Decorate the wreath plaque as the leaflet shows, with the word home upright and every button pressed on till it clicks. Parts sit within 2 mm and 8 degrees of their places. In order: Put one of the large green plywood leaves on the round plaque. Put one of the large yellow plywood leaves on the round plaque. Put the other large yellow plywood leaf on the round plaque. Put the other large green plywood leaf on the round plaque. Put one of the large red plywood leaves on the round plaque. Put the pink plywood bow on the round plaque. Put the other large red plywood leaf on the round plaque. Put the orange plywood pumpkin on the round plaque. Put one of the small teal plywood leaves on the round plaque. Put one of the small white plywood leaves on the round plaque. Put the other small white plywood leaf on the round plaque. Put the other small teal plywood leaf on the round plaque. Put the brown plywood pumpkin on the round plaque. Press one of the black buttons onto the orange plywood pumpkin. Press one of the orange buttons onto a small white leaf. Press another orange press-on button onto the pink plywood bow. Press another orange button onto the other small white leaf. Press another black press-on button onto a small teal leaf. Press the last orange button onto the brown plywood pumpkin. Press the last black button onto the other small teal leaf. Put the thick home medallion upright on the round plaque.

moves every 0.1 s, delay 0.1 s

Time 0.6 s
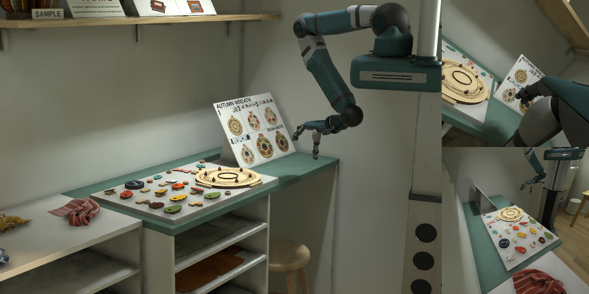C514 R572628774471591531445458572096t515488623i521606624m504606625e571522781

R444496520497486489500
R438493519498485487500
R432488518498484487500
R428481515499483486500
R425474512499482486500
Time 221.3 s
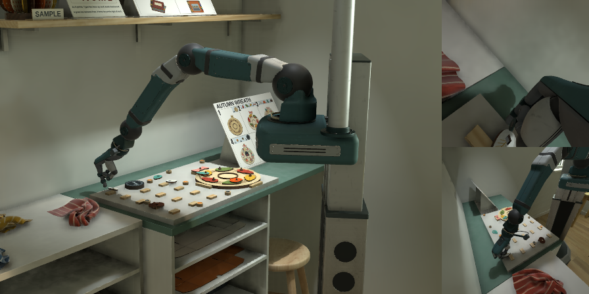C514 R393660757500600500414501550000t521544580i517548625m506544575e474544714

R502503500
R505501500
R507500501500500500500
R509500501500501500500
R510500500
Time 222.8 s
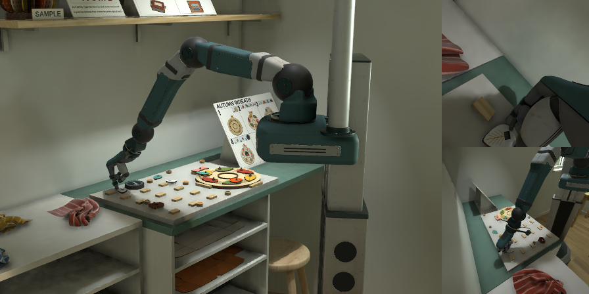C514 R403661758500600500415500553000t521544580i517548625m506544575e476539716

R499483500
R500478500
R500478500
R500486499
hold
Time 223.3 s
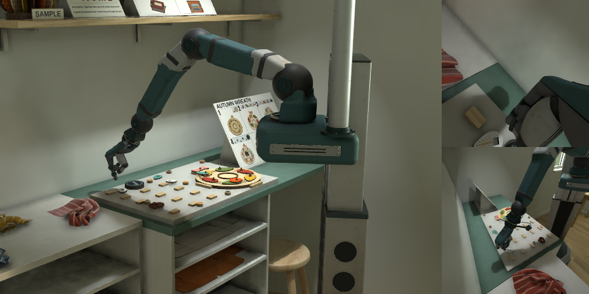C514 R403651758500600500415500553000t521544580i517548625m506544575e478533715

hold
hold
Rt500500502i499503501
Rt499498518i498517504
Rt497481538i497537503
Rt496458540i499548499
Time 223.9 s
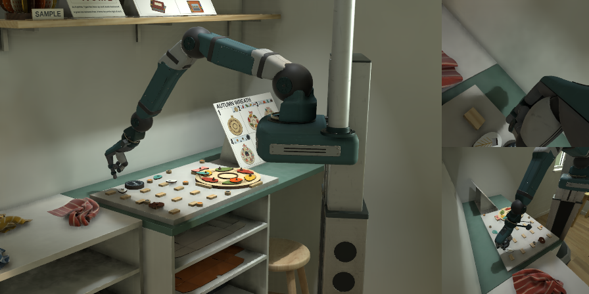C514 R403651757500600500415500553000t520544585i516554626m506544575e478531715

Rt496448523i500540495
Rt498464506
Rt499482498
Rt499493498
hold
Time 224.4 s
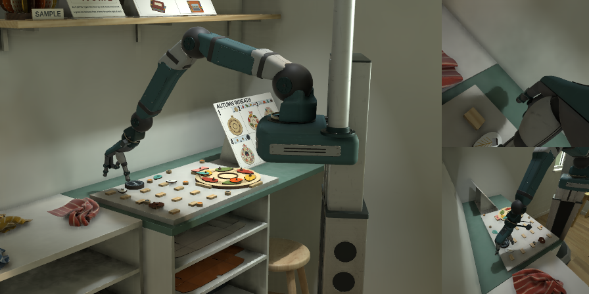C514 R403651757500600500415500553066t516492624i515600625m506544575e478531715

R501500500501499500500t500512501i500493500
R502501500504495499500t500517499i500490500
R503502499508489497500t500516495i500490499
R506503496514481496500t500513487i500490490
R509505495519475494500t501511485i501488482
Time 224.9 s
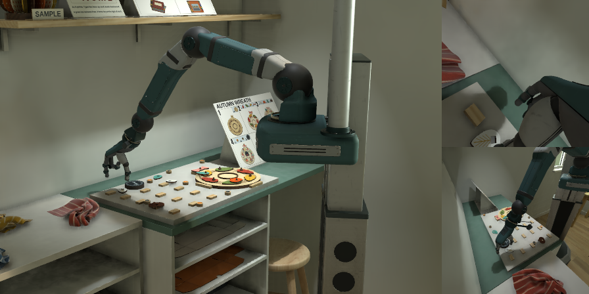C514 R403651758501600506411499546047t515505622i515591625m506544575e478531715

R510506495522473493500t501511489i501490485
R509506496521475494500t500505494
R507504496516482495500t500503498i500497498
R505503498510489497500t500501499i499501500
R502501499505495498500t501506499i501496499m500500498
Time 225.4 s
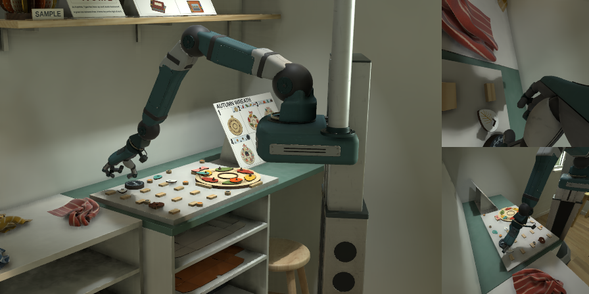C514 R408654757501592540400499505027t516518607i516577608m506544575e477530713

Rt500501499i500498499m500500499
R500500500500500500500t500504499i501493498m500500498
Rt500498500i500499500m500500501
Ri500501501
R500503500
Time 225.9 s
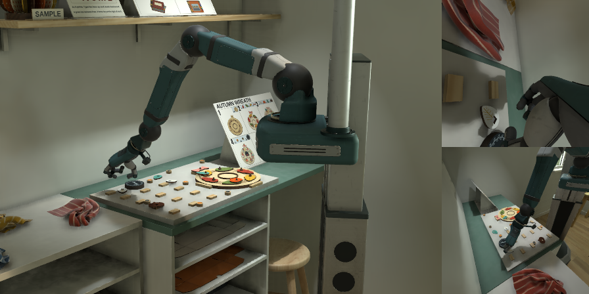C514 R408654757500590544400500500021t516522606i517571607m506544573e477530713

R500512500
R500520500
R500524500
R500522500
R500515500
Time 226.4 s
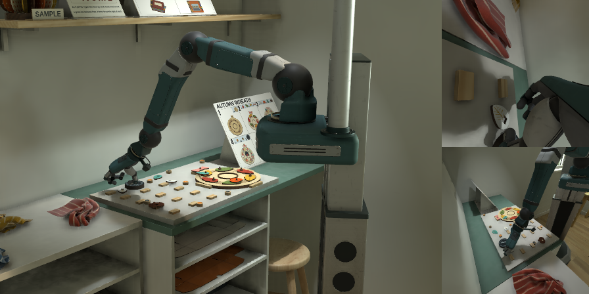C514 R408661757500590544400500500024t516520606i517574608m506544574e476536714

R500507500
hold
hold
R500501500t500504500i500495500
hold
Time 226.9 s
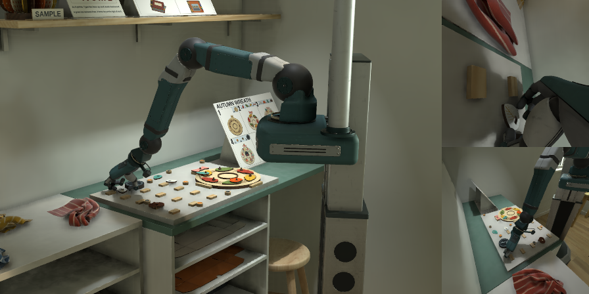C514 R408665757500590544400500500024t516520606i517574608m506544574e475540714

Ri501495500
Rt501503500i501495500
Ri501495500
Rt500502500i500495500
Rt500499500i500499500
Rt500501500i500498499m500500498
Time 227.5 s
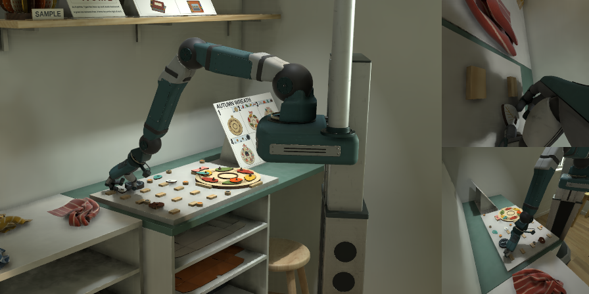C514 R408665757500590544400500500016t517525606i517568608m506544574e475540714

Rt500502499i500497498m500500497
Rt500503499i500496498m500500497
Ri501496499m500500497
Ri501495499m500500497
Rm500500497
R500501500499501500500m500500497
R500501500496503500500
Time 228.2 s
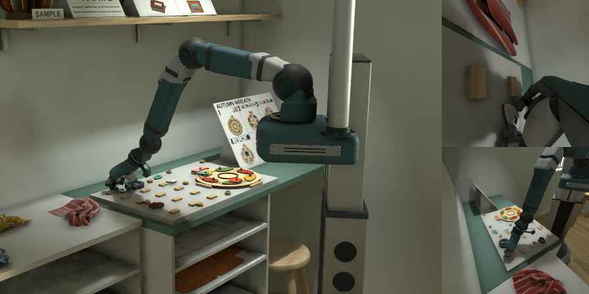C514 R408665757500590544400500500015t517525606i517568608m506544569e475540714

R500500501494506500500m500500497
R500500501491509501500
R500501501490512501500i500496499
R500501502489513502500t500501499i500497499
R500501502489514502500m500500501
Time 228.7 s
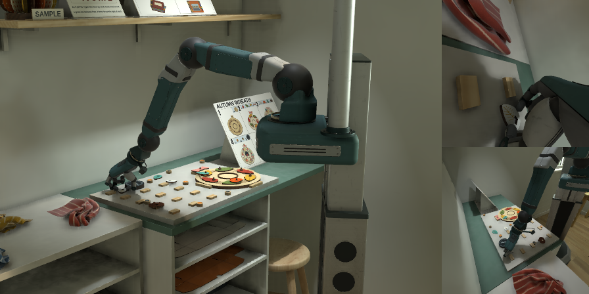C514 R408665756504595532401500513015t517525606i517568608m506544565e475539715

R500501502489514503500m500500502
R500501501490514503500t501502499i501496499
R501501501491512503500
R501501501493510503500m500500499
R501499501
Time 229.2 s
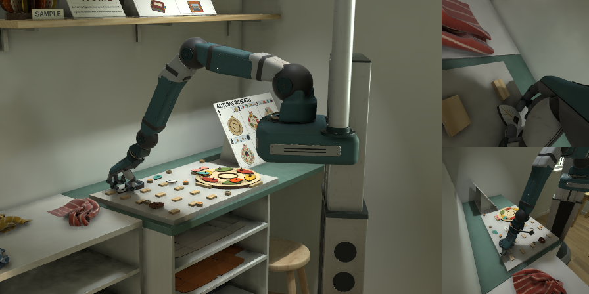C514 R408665756505599513407500536015t517525606i518568608m506544567e476540716

R500496500m500500498
R500492500500500500500t499501499
R500488500i500497499m500500501
R500487500m500500502
R500489500
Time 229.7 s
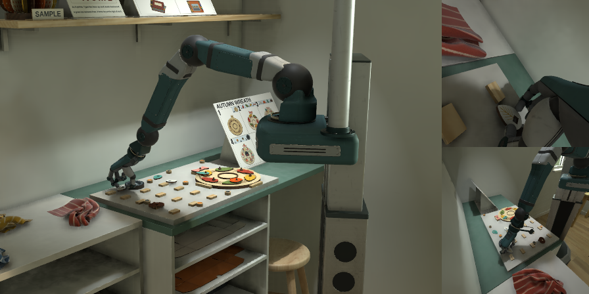C514 R408662756504599510409500541015t517525606i517567608m506544565e477537716

R500494500m500500502
hold
hold
R507499502500501500500
R517498504
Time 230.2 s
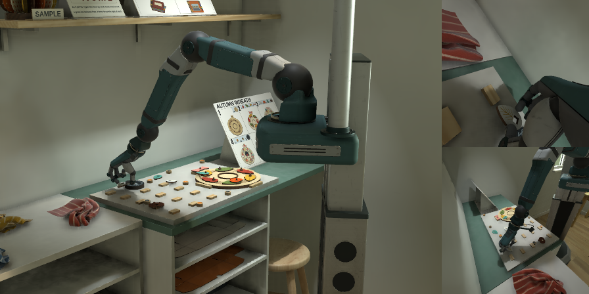C514 R409659756504599510409500541015t517525606i517567608m506544568e477535716

R532497507501503500500
R545497510501504499500
R552497511501505499500
R555497512501506499500
R556497513501507499500
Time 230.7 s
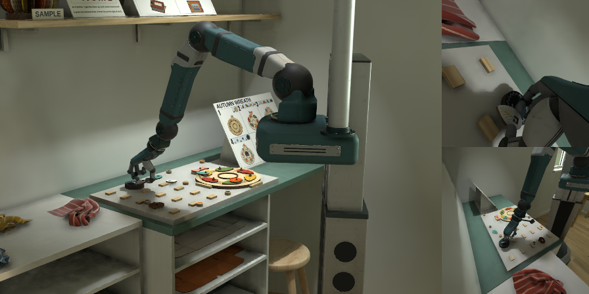C514 R429658761506599511412500547015t517525606i517567608m506544568e483527720

R557496513501507499500i501496499
R557496513501507498500t500502499m500500499
R557496513501508498500i501496498m500500498
R556496514501508499500
R556497514502509499500m500500498
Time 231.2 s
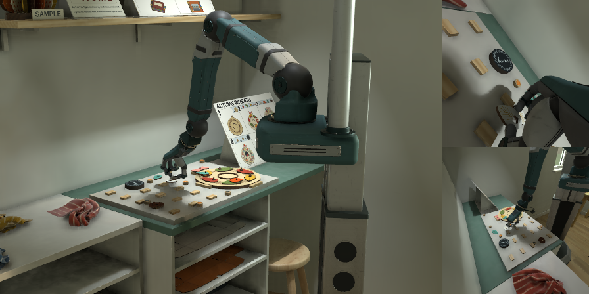C514 R458656767509599512419500559015t518526606i518567608m506544567e494519728

R557497514501509498500
R556497513501509498500
R550499512501509498500
R542503510501508499500
R526506507
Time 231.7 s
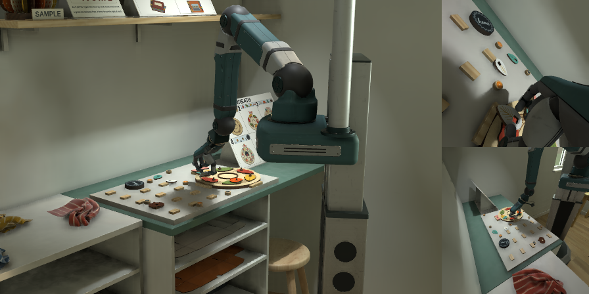C514 R484655774513598513429500571015t518526606i518567608m506544565e507515735

R511507503t499501499i500497499
Rm500500501
Rm500500502
R501500500500500500500
Rm500500502
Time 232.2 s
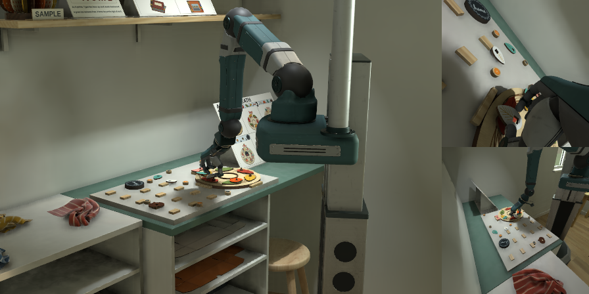C514 R489657775514598513431500573015t517525606i517567608m506544566e510517738

hold
R500503499
R500505498500499500500
R500506499
R500505499
R500503500500500500500
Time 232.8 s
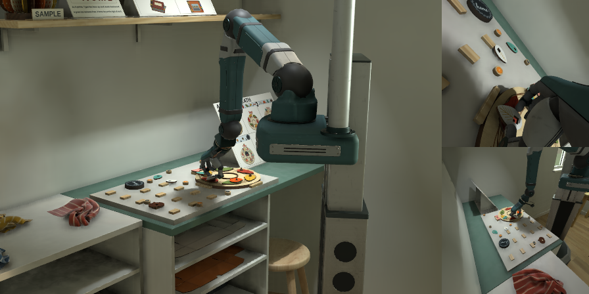C514 R489658775514598513431500572015t517525606i517567608m506544568e510519739

R500501501
R500501502
R500502501
R500502501
R500502500
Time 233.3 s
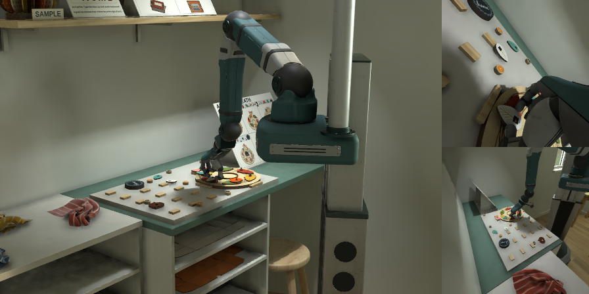C514 R489660775514598513431500572015t517525606i517567608m506544568e510520739

R501502500
hold
hold
hold
Ri500498500
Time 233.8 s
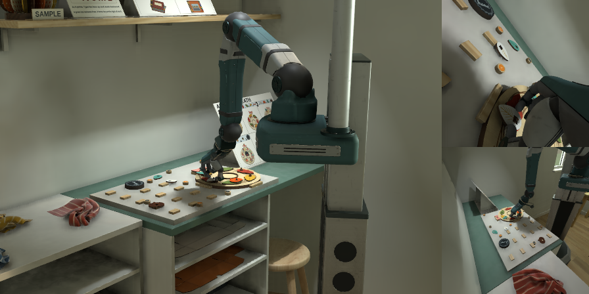C514 R489660775514598513431500572015t517525606i517567608m506544568e510521740

Rt500499500i500499500
Rt500498500i500502500
Rt500495501i500505499
Rt499495500i499507500m500500502
Rm500500504
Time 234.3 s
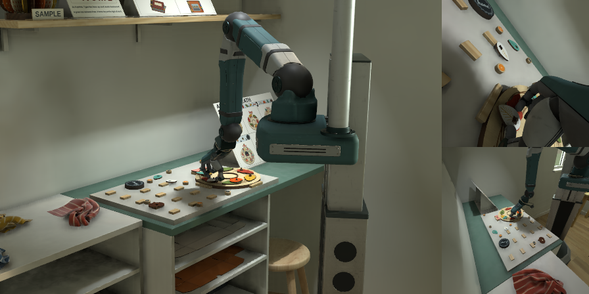C514 R489660775514598514431500572019t517523606i517569608m506544568e510521740

Rm500500504
Rm500500504
hold
hold
R501491497
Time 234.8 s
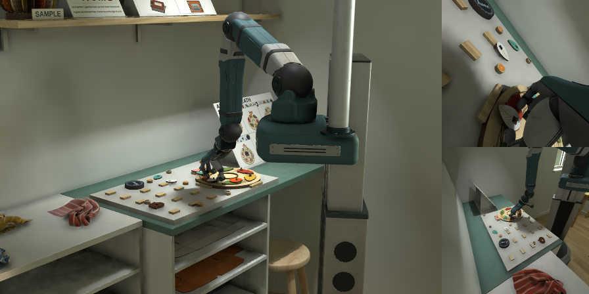C514 R489660775514598513431500572024t516520606i516574608m506544574e510521740

R503481493
R507464487
R510451482
R511444480
R511445480
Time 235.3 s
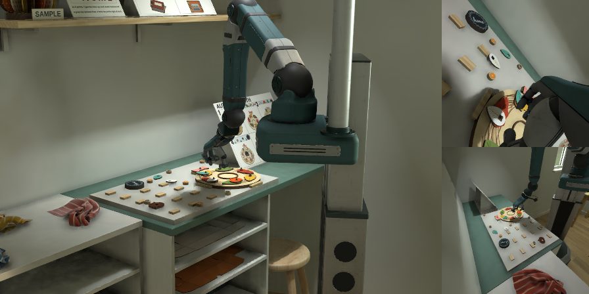C514 R492644769514598514431500572024t516520606i516574608m506544574e513507733

R509458484
R506473490
R503487496
hold
hold
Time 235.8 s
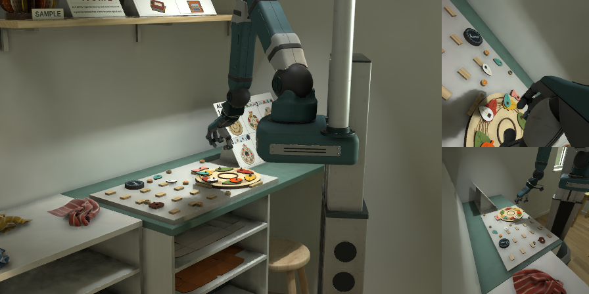C514 R495628764514598514431500572024t516520606i516574608m506544574e521490719

R500500500
hold
B500500506
B500500517
B500500530
B500500542
R499500499 B500500552
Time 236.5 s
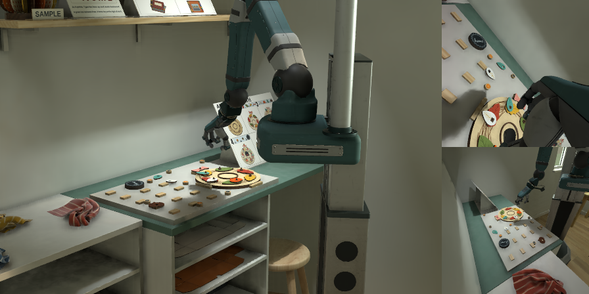C514 R493628762514598514429500570024t516520606i516574608m506544574e519490717

B500500561
B500500569
B500500575
B500500579
B500500581
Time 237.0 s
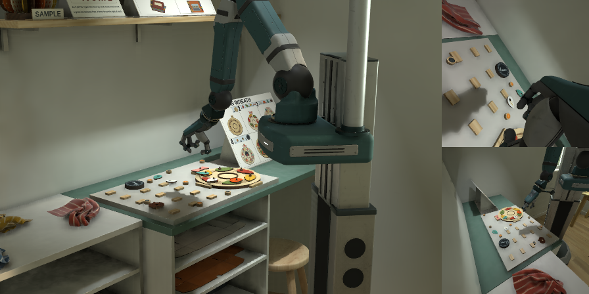C514 R473628742510598517414500551024t516520606i516574608m506544574e510490706

B500500580
B500500578
B500500575
B500500569
B500500561
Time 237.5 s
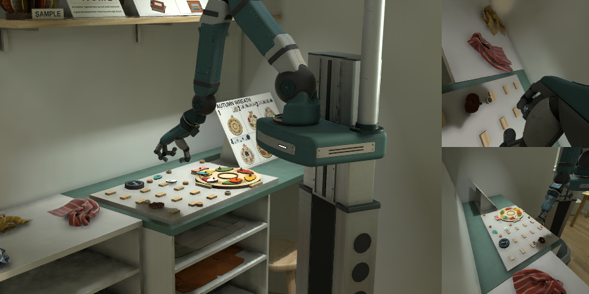C514 R456628714505598519403500525024t516520606i516574608m506544574e502490690

B500500552
B500500541
B500500530
R500500500 B500500517
R500500501 B499500506
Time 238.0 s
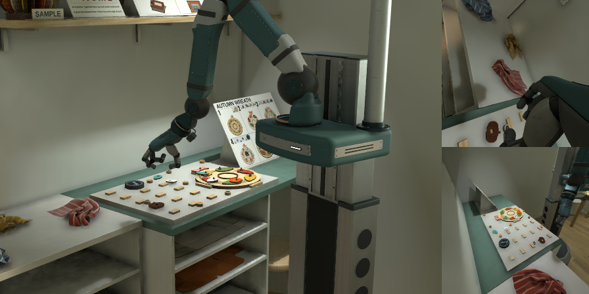C514 R450628695502598519400500508024t516520606i516574608m506544574e500490679

B492500500
B482500499
B470500499
B460500499
B451500499
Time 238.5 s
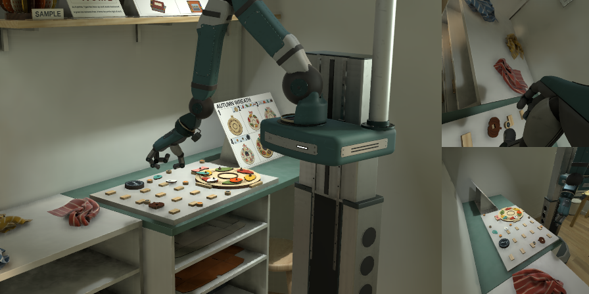C514 R455628698501598520400500507024t516520606i516574608m506544574e505490682

B444500499
B438500499
B433500500
B431500500
B430500500
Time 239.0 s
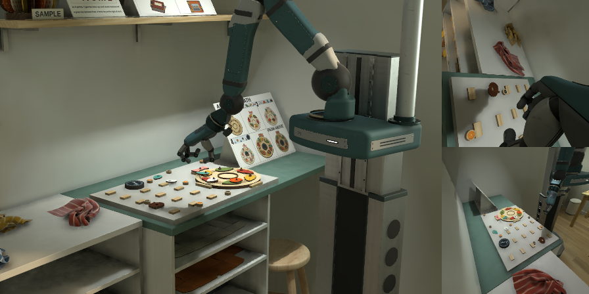C514 R479628716501598520400500507024t516520606i516574608m506544574e529490700

B432500499
B434500500
B439500500
B445500500
B454500499
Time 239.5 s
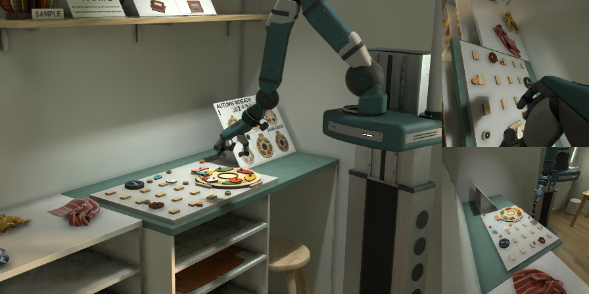C514 R508628736501598519400500507024t516520606i516574608m506544574e557490721

B463500499
B473500500
B484500500
B495500498
B500500491
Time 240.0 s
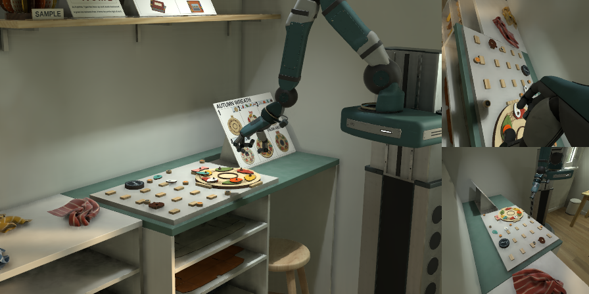C514 R522628747501598519400500507024t516520606i516574608m506544574e571490731

B501500480
B500500467
R501499502 B500500455
B500500444
B500500435
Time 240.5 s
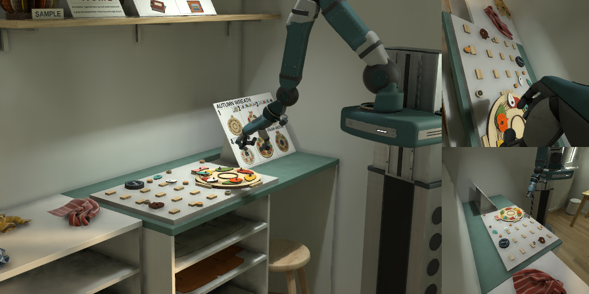C514 R525628757503598519401500516024t516520606i516574608m506544574e572490737

B500500428
R501500501 B500500424
B500500421
B500500419
B500500420
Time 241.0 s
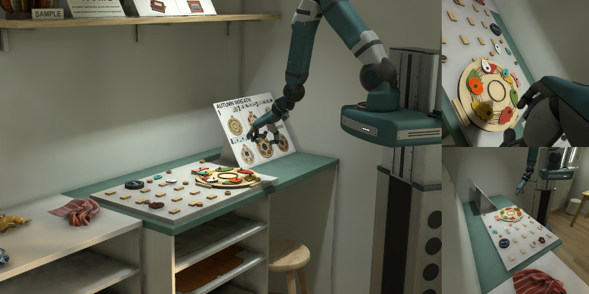C514 R535628781508598518407500538024t516520606i516574608m506544574e578490752

B500500423
B500500429
B500500436
B500500445
B500500455
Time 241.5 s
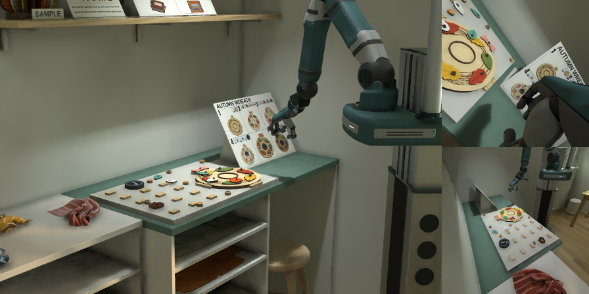C514 R557628808513598515423500564024t516520606i516574608m506544574e588490766

R500500500 B500500466
B500500478
hold
R500500499
hold
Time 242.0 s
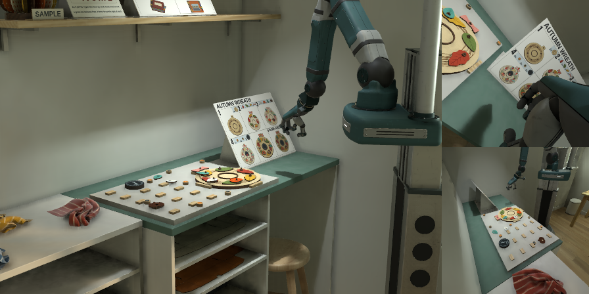C514 R566628816514598514430500572024t516520606i516574608m506544574e593490771

hold
hold
R492502498500499501500
R482504495499499503500
R467507491498498505500
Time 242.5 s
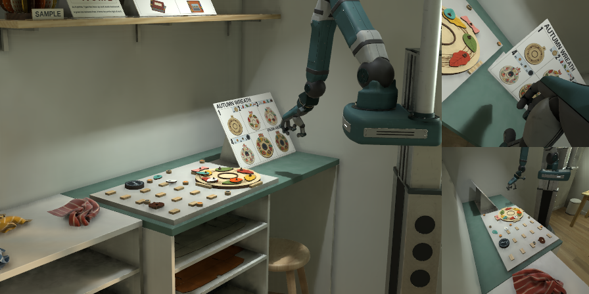C514 R565628815513598514430500571024t516520606i516574608m506544574e592490771

R454510487497498507500
R445512484496497508500
R441513483495498508500
R439513482495498508500
R440512482495499508500
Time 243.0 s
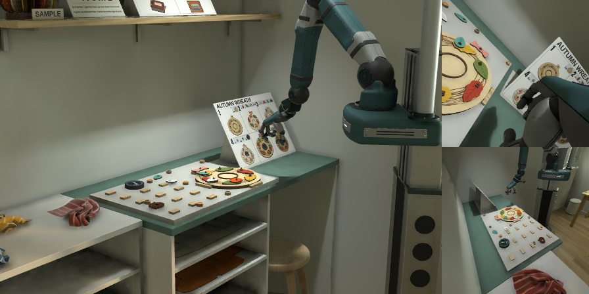C514 R542633808502600508427496569024t516520606i516574608m506544574e579497770

R439512482494500508500
R439513482494500508500
R439513482494500508500
R439513482493501508500
R440513482493502508500
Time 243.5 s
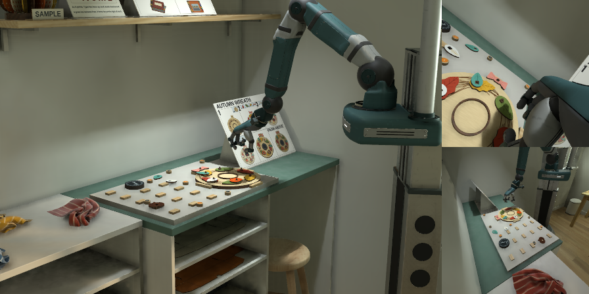C514 R514640800490600498427494568024t516520606i516574608m506544574e563507766

R440512482493502507500
R440512482492503507500
R440513482492503507500
R441513483492503507500
R441513484492504506500
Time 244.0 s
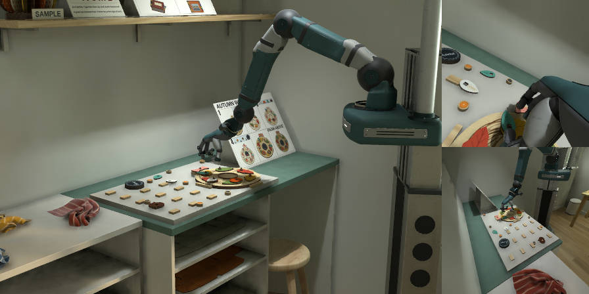C514 R483646790478597485431495572024t516520606i516574608m506544574e550520760

R443512484492504506500
R447511485493504506500
R460509489495503505500
R474506493496502503500
R488502497
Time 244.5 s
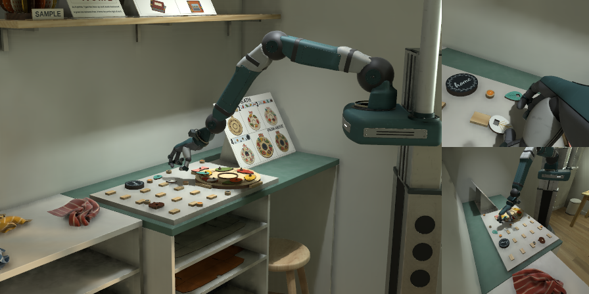C514 R452653780468591473436500577024t516520606i516574608m506544574e541537754

R496500499
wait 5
R500500501
hold
hold
hold
R500506500
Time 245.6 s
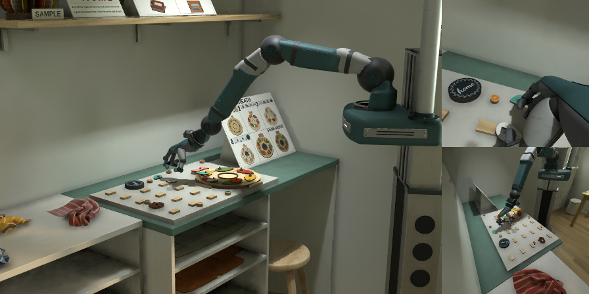C514 R449653779467590472436500577024t516520606i516574608m506544574e541540754

R499513499
R499520499
R498522499
R499520499
R500514499
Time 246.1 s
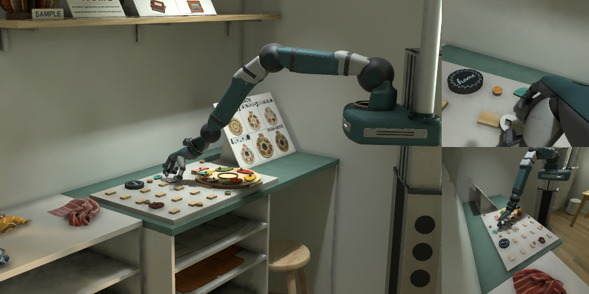C514 R449661779467590472436500577024t516520606i516574608m506544574e539546754

R500508500
R500505500
hold
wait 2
R501499500
R501498499
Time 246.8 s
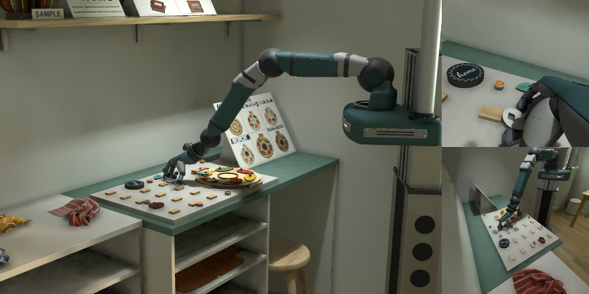C514 R448665779467590472436500577024t516520606i516574608m506544574e539551754

hold
hold
hold
R500499500t501504500i501495499
hold
Ri501495500
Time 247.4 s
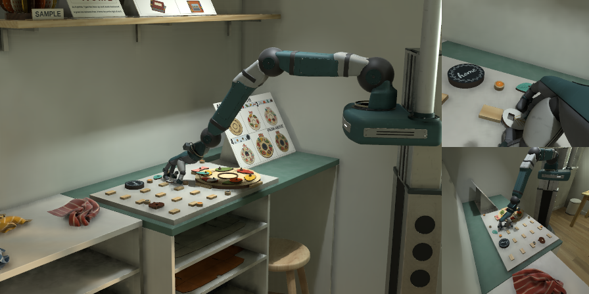C514 R449664778466590472436500577021t517521606i517572607m506544574e539550754

Rt500503500i500495500
Ri500495500
Rt500499500i499500500
Rt500500499i500499499
Rt500502499i500497499m500500497
hold
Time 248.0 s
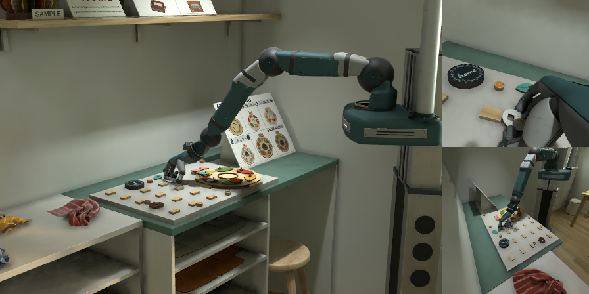C514 R449664778467590472436500577017t517524606i517567607m506544574e539550754

R500498500t500503500i500496499m500500497
R500494500i501496499m500500497
R500490500i501495498m500500497
R500488500i501496499m500500497
R500487500t500501499i500497499m500500497
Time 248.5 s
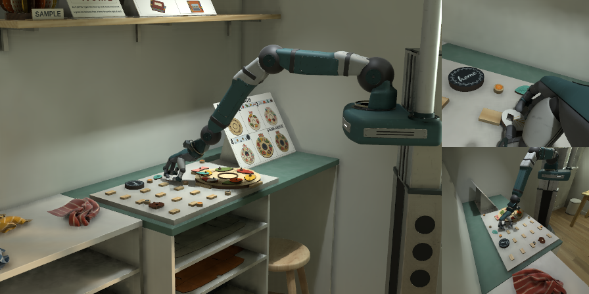C514 R449661778467590472436500577016t517525607i517567608m506544568e539548754

R500490500m500500499
R500495500
Rm500500501
hold
hold
R502501506501500499500
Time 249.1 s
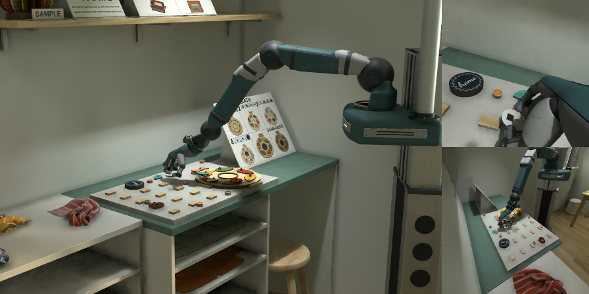C514 R449658778467590472436500577016t517525607i517567608m506544567e540544754

R505503513502499498500
R510506525504498496500
R513509535506497494500
R514510536505497493500
R512511530504498494500
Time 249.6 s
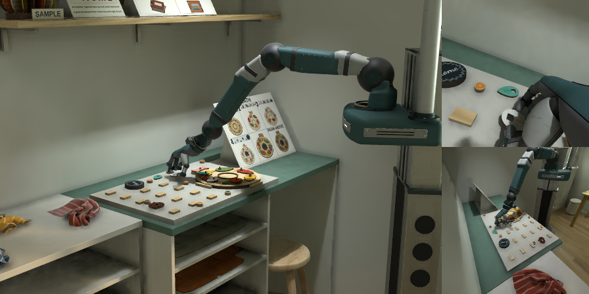C514 R453661790473594477434500575016t517525607i517567608m506544567e541546758

R507509518
R503508508
R501506503
hold
hold
